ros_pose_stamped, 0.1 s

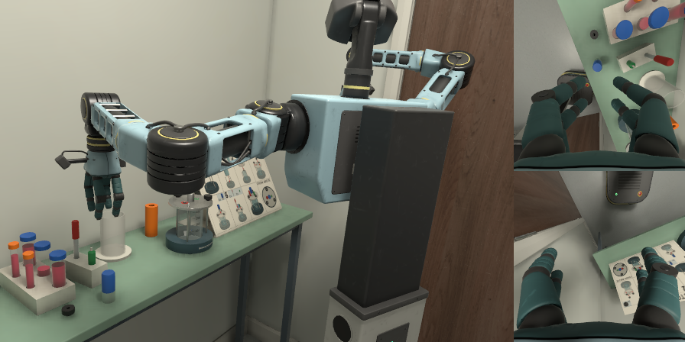R 366 -301 411, 0 0 -100, 0 100 0, 112, tips 19 -66 131, 19 66 131, -19 66 131, -19 -66 131. L 235 538 231, 0 0 -100, 99 11 0, 36, tips 19 26 131, 19 -26 131, -19 -26 131, -19 26 131. Base. Camera -627 680 546, 82 -51 -24, -51 -86 8
right_pose: {position: {x: 0.3661, y: -0.3006, z: 0.4106}, orientation: {x: -0.001, y: -1.000, z: -0.001, w: 0.001}}
right_gripper: {position: 0.1117}
right_thumb: {thumb_x: 0.0186, thumb_y: -0.0658, thumb_z: 0.1312}
right_index: {index_x: 0.0186, index_y: 0.0657, index_z: 0.1312}
right_middle: {middle_x: -0.0186, middle_y: 0.0657, middle_z: 0.1312}
right_ring: {ring_x: -0.0186, ring_y: -0.0657, ring_z: 0.1312}
left_pose: {position: {x: 0.2347, y: 0.5384, z: 0.2312}, orientation: {x: 0.667, y: 0.745, z: -0.002, w: 0.002}}
left_gripper: {position: 0.0358}
left_thumb: {thumb_x: 0.0188, thumb_y: 0.0261, thumb_z: 0.1310}
left_index: {index_x: 0.0186, index_y: -0.0259, index_z: 0.1313}
left_middle: {middle_x: -0.0186, middle_y: -0.0258, middle_z: 0.1310}
left_ring: {ring_x: -0.0186, ring_y: 0.0263, ring_z: 0.1313}
base: {forward: 0.0000, left: 0.0000, turn_left: 0.000}

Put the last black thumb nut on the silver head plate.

right_pose: {position: {x: 0.3662, y: -0.3008, z: 0.4108}, orientation: {x: -0.001, y: -1.000, z: 0.000, w: 0.000}}
left_pose: {position: {x: 0.2192, y: 0.5668, z: 0.2117}, orientation: {x: 0.498, y: 0.867, z: 0.002, w: 0.000}}
left_gripper: {position: 0.0356}
left_thumb: {thumb_x: 0.0181, thumb_y: 0.0257, thumb_z: 0.1309}
left_index: {index_x: 0.0186, index_y: -0.0260, index_z: 0.1312}
left_middle: {middle_x: -0.0186, middle_y: -0.0265, middle_z: 0.1309}
left_ring: {ring_x: -0.0186, ring_y: 0.0264, ring_z: 0.1312}
base: {forward: -0.0001, left: 0.0002, turn_left: 0.000}
